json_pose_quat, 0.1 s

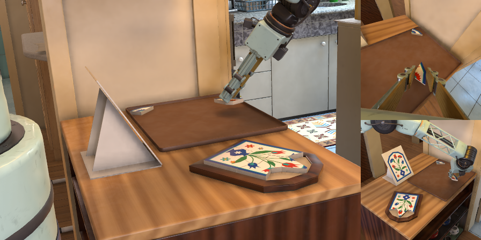R 691 847 72, -43 43 -79, 70 72 0, 39. Camera 151 -516 439, 26 92 -29, 95 -29 -7
{"arm": {"position": [0.691, 0.847, 0.072], "rotation": [0.297, -0.356, -0.878, -0.123], "gripper": 0.039}}

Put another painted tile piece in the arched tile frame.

{"arm": {"position": [0.686, 0.825, 0.076], "rotation": [0.299, -0.334, -0.886, -0.115], "gripper": 0.025}}
